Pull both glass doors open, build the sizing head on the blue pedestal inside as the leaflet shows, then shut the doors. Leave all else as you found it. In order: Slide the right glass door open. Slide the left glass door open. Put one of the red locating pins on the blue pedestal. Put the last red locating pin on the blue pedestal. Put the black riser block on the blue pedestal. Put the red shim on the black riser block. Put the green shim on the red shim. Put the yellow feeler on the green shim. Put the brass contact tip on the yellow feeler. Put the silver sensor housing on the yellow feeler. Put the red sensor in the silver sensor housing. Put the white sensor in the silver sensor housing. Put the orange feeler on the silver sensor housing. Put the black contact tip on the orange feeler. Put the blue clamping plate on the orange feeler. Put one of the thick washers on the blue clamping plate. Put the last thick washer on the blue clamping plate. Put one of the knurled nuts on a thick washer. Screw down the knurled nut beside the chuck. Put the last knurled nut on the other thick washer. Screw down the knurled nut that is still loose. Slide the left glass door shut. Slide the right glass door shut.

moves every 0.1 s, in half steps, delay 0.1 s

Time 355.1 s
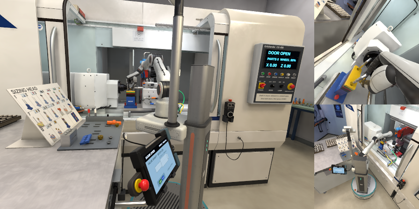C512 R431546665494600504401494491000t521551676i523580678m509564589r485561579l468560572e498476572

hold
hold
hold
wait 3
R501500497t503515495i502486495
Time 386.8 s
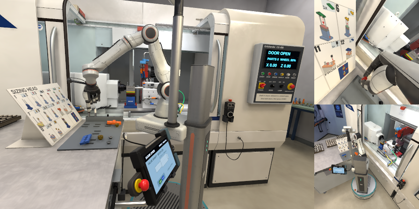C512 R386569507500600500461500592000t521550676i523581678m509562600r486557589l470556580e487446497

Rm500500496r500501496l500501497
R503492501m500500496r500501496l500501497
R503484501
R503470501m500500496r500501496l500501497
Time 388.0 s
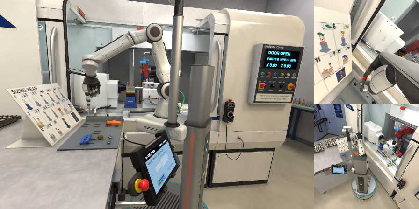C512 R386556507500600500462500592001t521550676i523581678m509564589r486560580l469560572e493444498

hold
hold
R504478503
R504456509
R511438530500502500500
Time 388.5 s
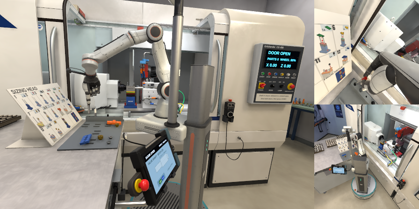C512 R386554507500600500461500592001t521550676i523581678m509564589r486560580l469560572e494444499

R520436555500506500500
R529438586500510500500
R537446611500512500500
R540454621501512502500
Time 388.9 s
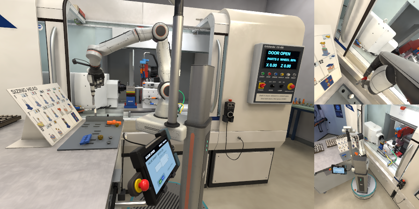C512 R390541521500600499466500594001t521550676i523581678m509564589r486560580l469560572e503442502

R543456626503514501500
R542460624504514498500
R542458624504514498500
R543458626504514500500
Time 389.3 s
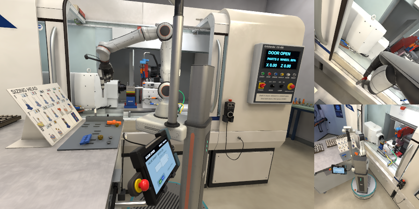C512 R399532548500600499475501597001t521550676i523581678m509564589r486560580l469560572e511441505

R543456628504514500500
R543458626504514500500
R541458627504514500500
R540460625504514500500
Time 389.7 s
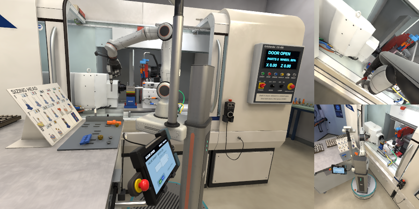C512 R408523575499600500485500599001t521550676i523581678m509564589r486560580l469560572e514441506

R542458629504514500500
R544458628504514500500
R543458626504514500500
R540458625504514500500
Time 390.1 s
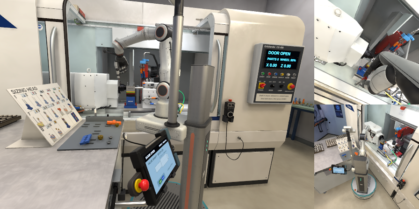C512 R416514602499600500495500600001t521550676i523581678m509564589r486560580l469560572e510441510

R541456627504514500500
R542458624504514498500
R542460624504514498500
R536474623504514500500
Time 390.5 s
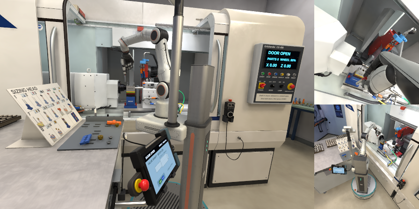C512 R425505630499600500505500600001t521550676i523581678m509564589r486560580l469560572e502443520

R532490618504512500500
R520518590504508500500
R507540559
R501540533
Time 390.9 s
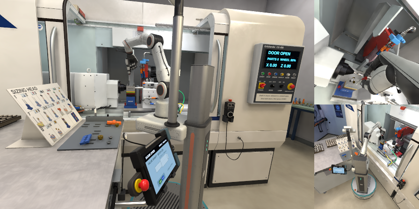C512 R431505652500600501512499599001t521550676i523581678m509564589r486560580l469560572e495449535

R497530517
R498516505
hold
hold
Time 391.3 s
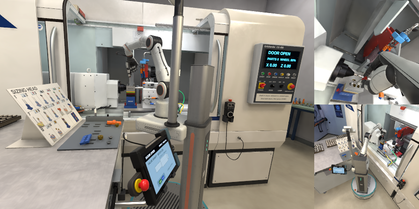C512 R430511656500600502512498599001t521550676i523581678m509564589r486560580l469560572e494451538

R501498497
hold
hold
hold
hold
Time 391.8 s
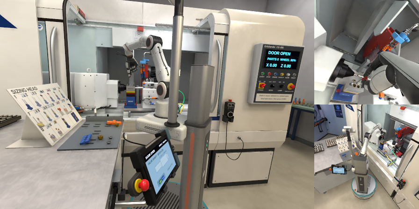C512 R430511656499600503512498599001t521550676i523581678m509564589r486560580l469560572e494451538

hold
R502498495
hold
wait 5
R501504497
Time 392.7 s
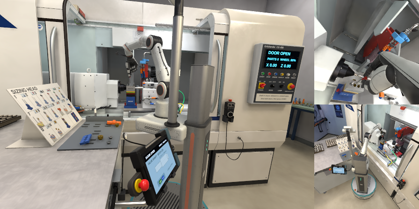C512 R430511656499600503512498599001t521550676i523581678m509564589r486560580l469560572e494451537

R501510497
R503518496500502500500
R503520496
R501516497
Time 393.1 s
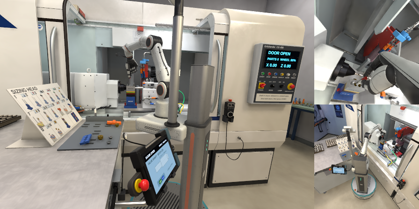C512 R430514655500600502513498599001t521550676i523581678m509564589r486560580l469560572e494451537

R501510497
hold
hold
hold
